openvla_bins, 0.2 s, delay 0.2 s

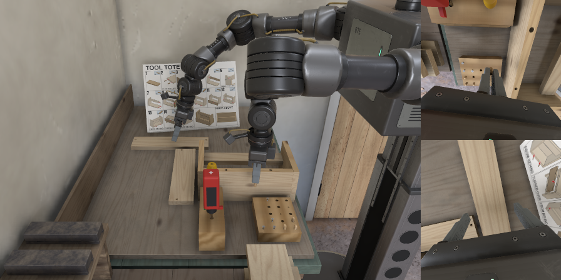R -142 -34 1356, -31 82 48, 0 -51 86, 98. L 132 109 956, -1 86 51, 19 -50 85, 6. Base. Camera 741, 1 -86 -51

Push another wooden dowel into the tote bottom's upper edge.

128 128 128 128 128 128 227 106 107 137 128 128 128 1 128 128 128
